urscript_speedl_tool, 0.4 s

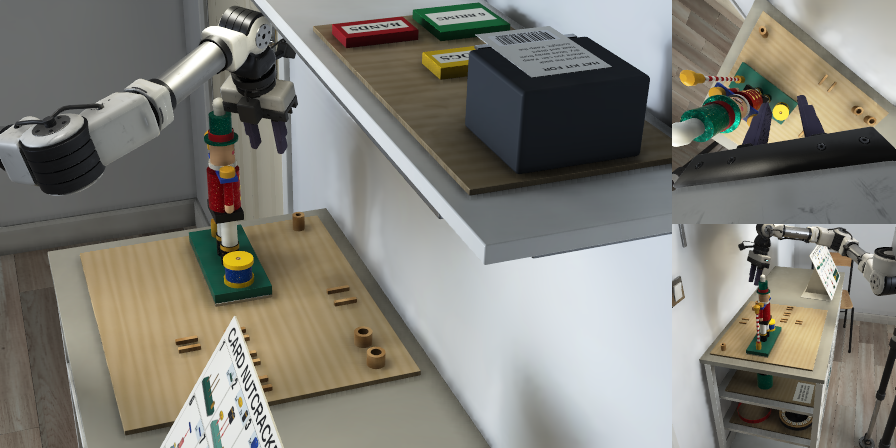R -115 765 1683, 11 95 28, 92 1 -40, 37. Base. Camera 1044, 0 48 88, 100 1 0

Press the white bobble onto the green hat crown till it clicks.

speedl(in_tool([0.071, 0.094, 0.087, 0.13, -0.01, -0.39]), a=5)
rq_move(169)
set_base([0.000, 0.000, 0.000])
